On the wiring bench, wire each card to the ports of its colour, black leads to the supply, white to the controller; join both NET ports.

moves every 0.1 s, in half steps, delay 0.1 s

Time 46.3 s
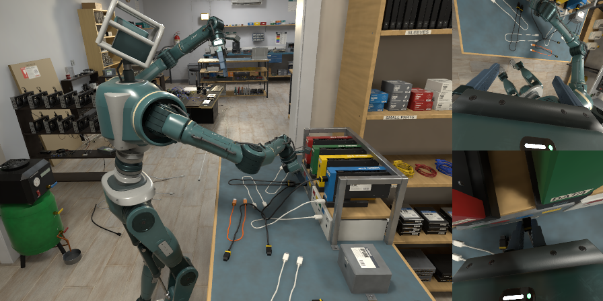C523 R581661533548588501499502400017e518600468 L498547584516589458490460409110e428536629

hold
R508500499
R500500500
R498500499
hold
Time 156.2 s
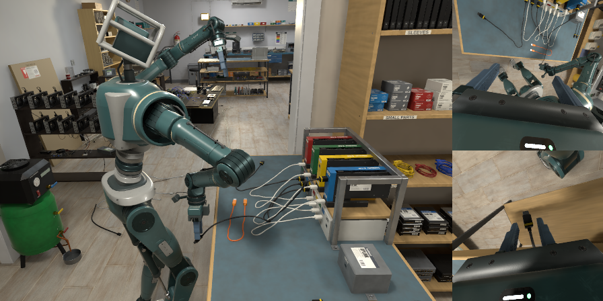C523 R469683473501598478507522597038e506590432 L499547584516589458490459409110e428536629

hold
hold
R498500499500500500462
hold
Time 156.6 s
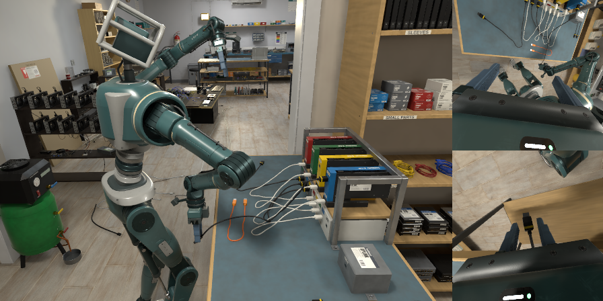C523 R469684473503597478506522597038e506592433 L499547584516589458490459409110e428536629

R500500500
hold
hold
hold
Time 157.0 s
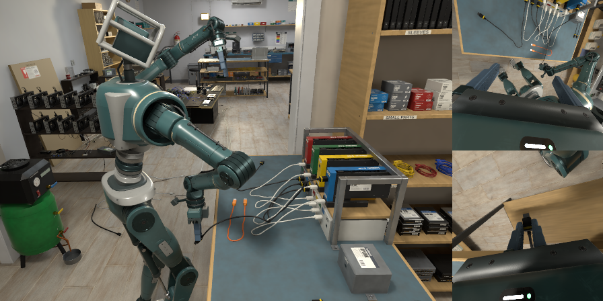C523 R469684473503597478506522597017e506592433 L499547584516589458490459409110e428536629

hold
hold
R503488503502502507500
R507476501505504515500
R516460500510506532500
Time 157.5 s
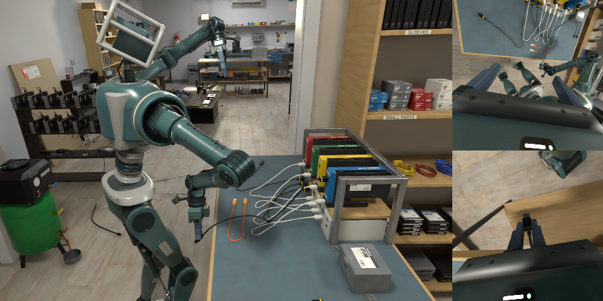C523 R469683473500598478506522597017e506590432 L499547584516589458490459409110e428536629

R521448503513510543500
R531438510518518544500
R537434515520528541500
R544436519522540529500
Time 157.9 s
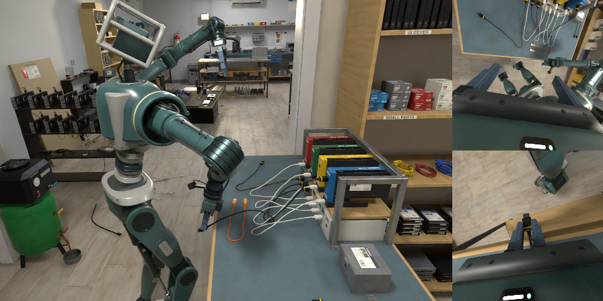C523 R475671474468594492512513598017e497576420 L499547584516589458490459409110e428536629

R548442520519548518500
R552446523517552511500
R552446526516554509500
R551446530515556507500
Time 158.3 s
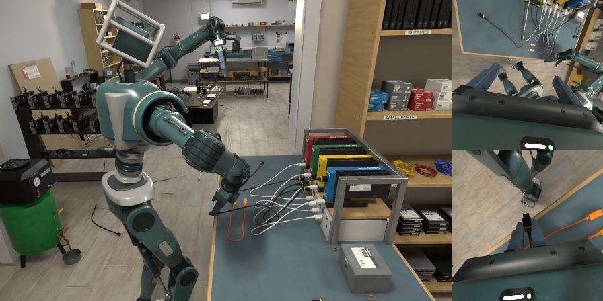C523 R487658479458589520547502588017e486568412 L499547584516589458490459409110e428536629

R550444534513556506500e462494480
R546440539512556505500e463500485
R542438543510556503500e468502488
R538440545507556504500
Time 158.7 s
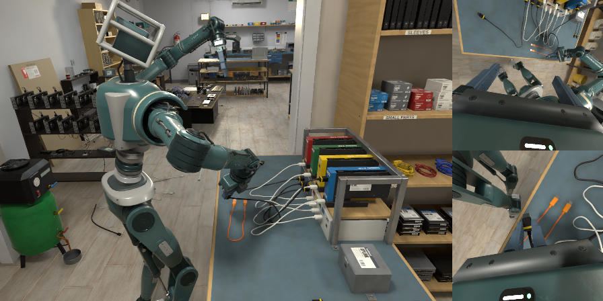C523 R497646486467585542576498565017e477566407 L499547584516589458490459409110e428536629

R538438548506556502500
R539438549507556501500
R542440546509556502500
R550444537507558501500
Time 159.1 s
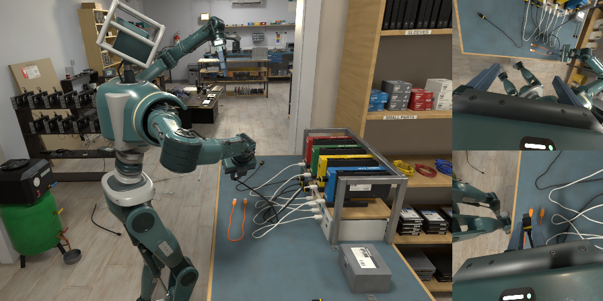C523 R505633497487582556596497527017e473566406 L499547584516589458490459409110e428536629

R560450528506558500500
R568460519504558501500
R573472507503558503500
R576480497502558501500
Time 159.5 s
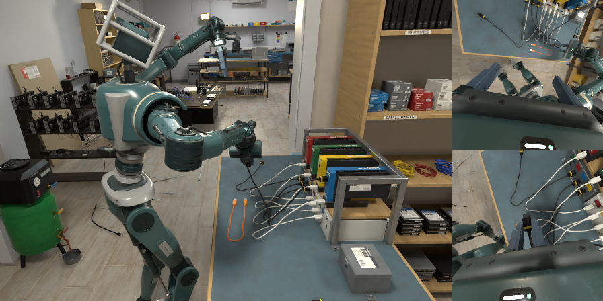C523 R520621504516580558597497477017e475565407 L499547584516590458490459409110e428536629

R577484489502558501500
R578488488500560503500
R578490488500560503500
R577490487500560503500
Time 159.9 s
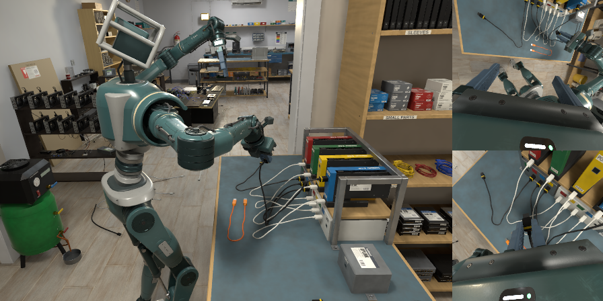C523 R538618502538580545578498437017e481566409 L499547584516590458490460409110e428536629

R577492487500558503500
R576498488502558501500
R574504490504558498500
R573514491506558492500e553510540
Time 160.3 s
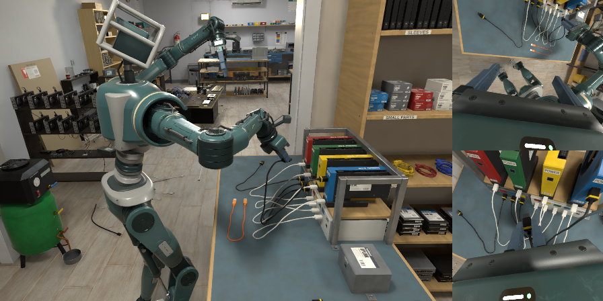C523 R555617499554581525543499410017e493569416 L499547584516590458490460409110e428536629

R569520493506556487500e552508541
R558522497504546485500e544508540
R544522498505534488500
R527516499502522494500
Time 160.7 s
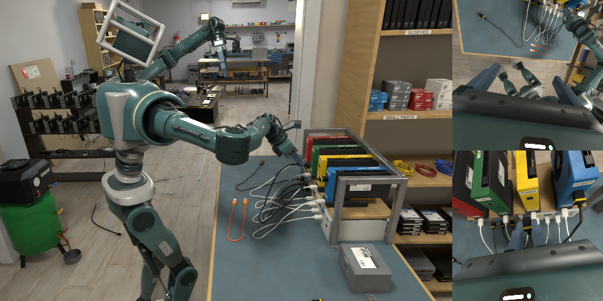C523 R569621498567574505507501400017e503571425 L499547584516590458490459409110e428536629

R511508499500510497500
R503502500
hold
hold
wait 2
